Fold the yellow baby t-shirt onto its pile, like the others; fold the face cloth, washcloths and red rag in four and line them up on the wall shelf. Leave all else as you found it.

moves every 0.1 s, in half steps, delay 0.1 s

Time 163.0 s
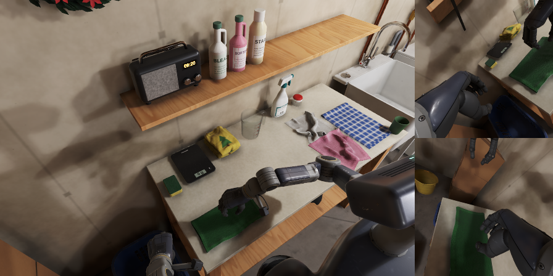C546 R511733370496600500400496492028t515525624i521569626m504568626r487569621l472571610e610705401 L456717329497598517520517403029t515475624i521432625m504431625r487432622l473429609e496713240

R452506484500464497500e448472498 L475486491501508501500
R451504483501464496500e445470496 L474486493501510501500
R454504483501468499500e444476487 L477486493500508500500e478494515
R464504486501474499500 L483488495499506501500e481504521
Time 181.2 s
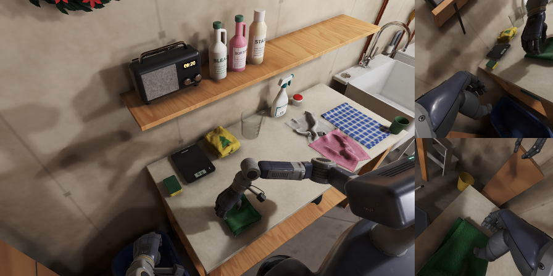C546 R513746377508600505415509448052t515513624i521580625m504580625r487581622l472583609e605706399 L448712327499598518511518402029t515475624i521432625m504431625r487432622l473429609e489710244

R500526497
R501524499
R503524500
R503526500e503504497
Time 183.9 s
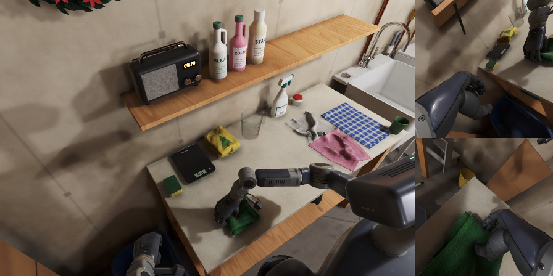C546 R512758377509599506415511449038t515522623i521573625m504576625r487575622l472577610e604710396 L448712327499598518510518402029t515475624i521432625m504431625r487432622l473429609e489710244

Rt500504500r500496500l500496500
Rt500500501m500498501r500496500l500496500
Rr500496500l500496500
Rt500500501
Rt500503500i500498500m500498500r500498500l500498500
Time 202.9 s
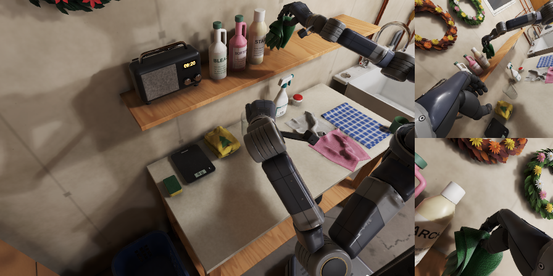C546 R574606526458558569470419550010t508535624i522558626m503561628r487555623l473552610e675630460 L535625385507588546487547413029t515475624i521432625m504431625r487432622l473429609e557649298

R474504547
R479502538503500503500 L504498498
R487500526503500503500
R496500513
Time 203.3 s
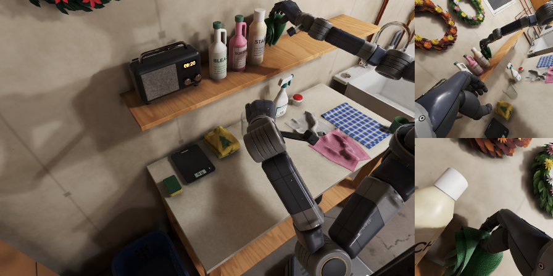C546 R567608537457556571471417548010t508535624i522558626m503561627r487555623l473552610e667625458 L535625385507588546487547413029t515475624i521432625m504431625r487432622l473429609e557649298

hold
hold
hold
hold
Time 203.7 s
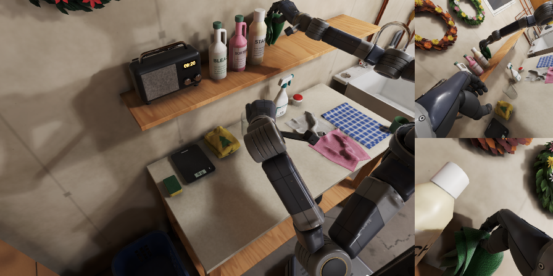C546 R566608539456555571471416547010t508535624i522558626m503561627r487555623l473552610e665624457 L535625385507588546487547413029t515475624i521432625m504431625r487432622l473429609e557649298

hold
R504496498
hold
R507496498
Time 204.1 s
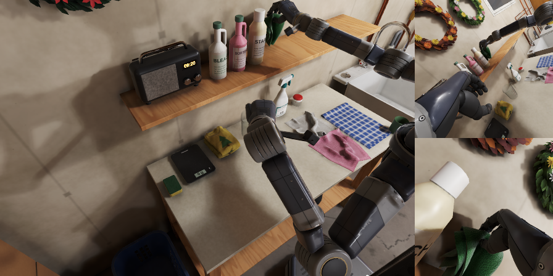C546 R566608539456555571472416547010t508535624i522558626m503561627r487555623l473552610e665624457 L535625385507588546487547413029t515475624i521432625m504431625r487432622l473429609e557649298

hold
hold
hold
hold
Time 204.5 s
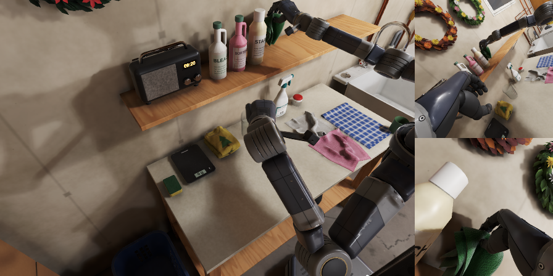C546 R566608539456555571472416547010t508535624i522558626m503561627r487555623l473552610e665624457 L535625385507588546487547413029t515475624i521432625m504431625r487432622l473429609e557649298

hold
hold
hold
hold
R513496485500500500500
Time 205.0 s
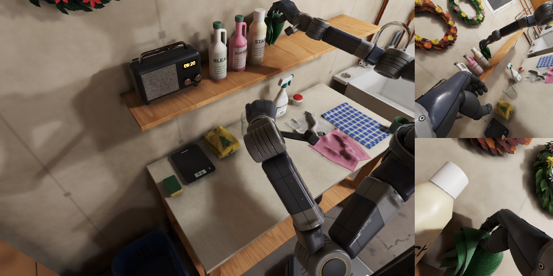C546 R566608539456555571472416547010t508535624i522558626m503561627r487555623l473552610e665624457 L535625385507588546487547413029t515475624i521432625m504431625r487432622l473429609e557649298

R522496469497502497500
R533496454493502496500e535510515
R541494443491500495500e539512516
R545496438490500493500e537516512
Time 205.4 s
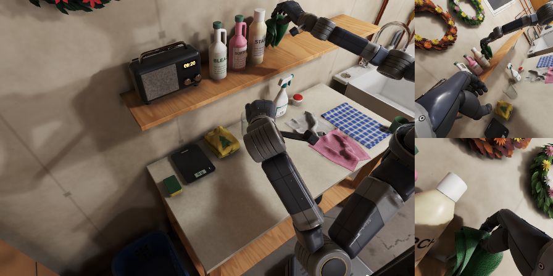C546 R571607531458558570470419550010t508534624i522558626m503561627r487554623l473552610e670627459 L535625385507588546487547413029t515475624i521432625m504431625r487432622l473429609e557649298

R543496437490500493500e532512510
R542496438490500493500
R542494438490500493500
R542494438487500494500t507515496m501492497
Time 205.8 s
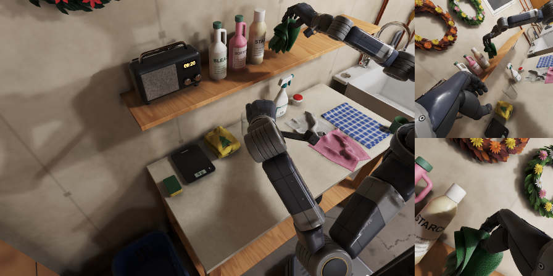C546 R580607517461565565466424556010t509534624i522557626m504561627r487554622l473552610e678630461 L535625385507588546487547413029t515475624i521432625m504431625r487432622l473429609e557649298

R542496438487500494500
R543496437490502493500e514496505
R542498438490502493500
R541510443487500491500
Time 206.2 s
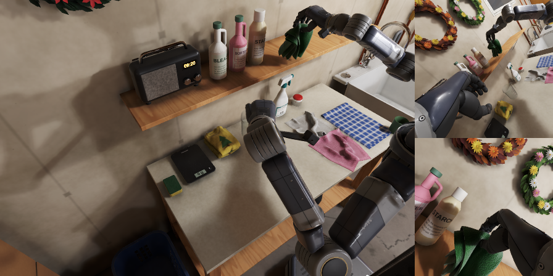C546 R587606505464571560463430561010t509533625i522557626m504560627r487554622l473552610e683631462 L535625385507588546487547413029t515475624i521432625m504431625r487432622l473429609e557649298

R537526447481500488500
R536532449479500487500
R533536452481500488500
R525550466482502490500e503512497
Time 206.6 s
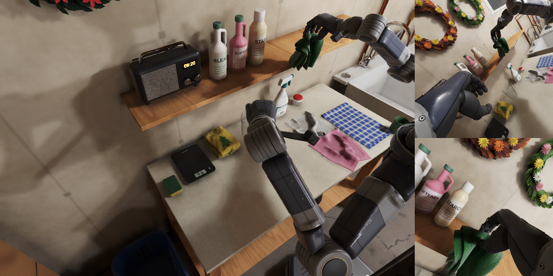C546 R595612491470582550457442569010t509532625i522556625m504559627r487553622l473552610e684632462 L535625385507588546487547413029t515475624i521432625m504431625r487432622l473429609e557649298

R513560482485502492500e508520497
R507552493490500493500t506517495
R506538497493500496500
R506520497
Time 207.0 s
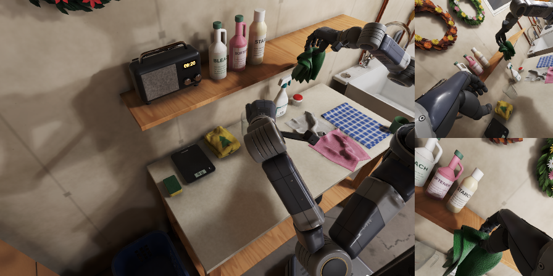C546 R598624488475587542455451575010t510532625i522556625m504559626r487553622l473552610e686637462 L535625385507588546487547413029t515475624i521432625m504431625r487432622l473429609e557649298

R504506498499500499500
R504498498
hold
hold
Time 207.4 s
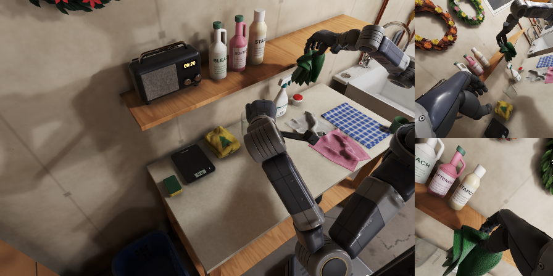C546 R598626487476588541454452575010t510532625i522556625m504559626r487552622l473552610e686638461 L535625385507588546487547413029t515475624i521432625m504431625r487432622l473429609e557649298

hold
hold
hold
R500500506
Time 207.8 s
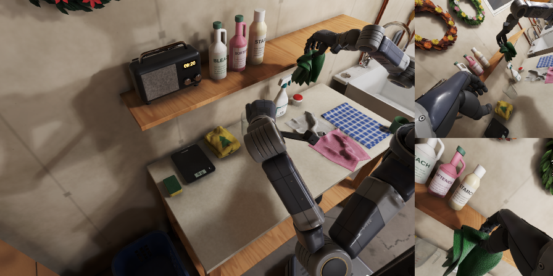C546 R598626487476588541454452575010t510532625i522556625m504559626r487552622l473552610e686638461 L535625385507588546487547413029t515475624i521432625m504431625r487432622l473429609e557649298

R495504512
R491506519497500500500
R487508526
R486508528
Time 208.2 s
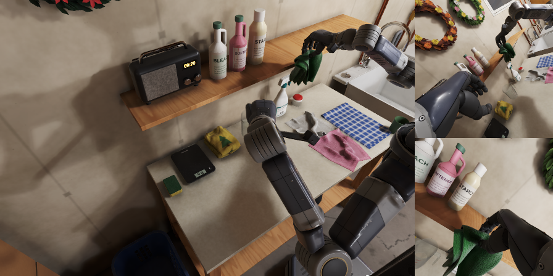C546 R596627491476588540454453575010t510532625i522556625m504559626r487552622l473552610e685638461 L535625385507588546487547413029t515475624i521432625m504431625r487432622l473429609e557649298

R486508528
R486508528
R486506528499502499500
R486506528
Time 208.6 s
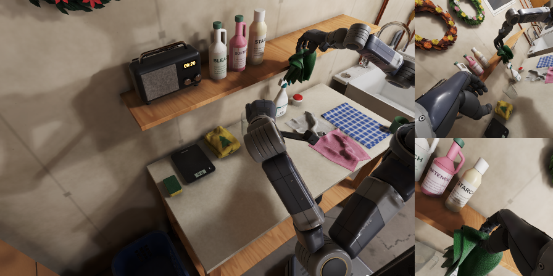C546 R592629497476589540454454576010t510532625i522556625m504559626r487552622l473552610e684638461 L535625385507588546487547413029t515475624i521432625m504431625r487432622l473429609e557649298

R486508528499500501500e493490502
R486508528499500501500
R489508527
R487506526
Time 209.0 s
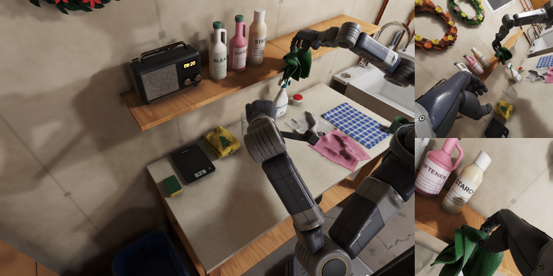C546 R588631503477589539454455576010t510532625i522556625m504559626r487552622l473552610e682636461 L535625385507588546487547413029t515475624i521432625m504431625r487432622l473429609e557649298

R486504528
R485504529
R486506528
R486504528
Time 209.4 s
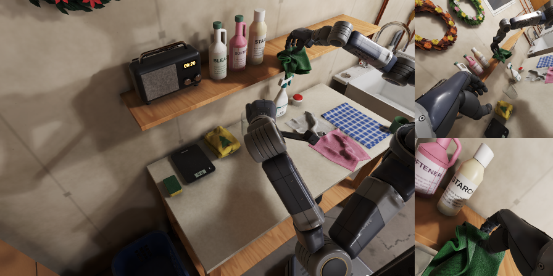C546 R584633510477589539454455576010t510532625i522556625m504559626r487552622l473552610e679635460 L535625385507588546487547413029t515475624i521432625m504431625r487432622l473429609e557649298

R486504528
R486504528
R486504528
R487504529
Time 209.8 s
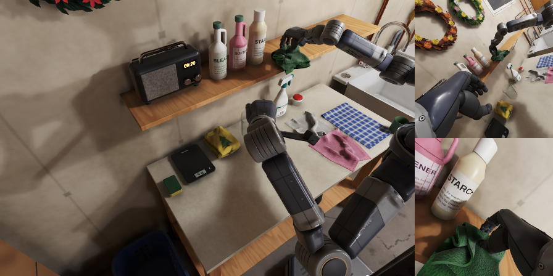C546 R580634516477589538454455576010t510532625i522556625m504559626r487552622l473552610e675633460 L535625385507588546487547413029t515475624i521432625m504431625r487432622l473429609e557649298

R486504528
R486504528
R486506528501500501500
R487506529503500503500e483484495
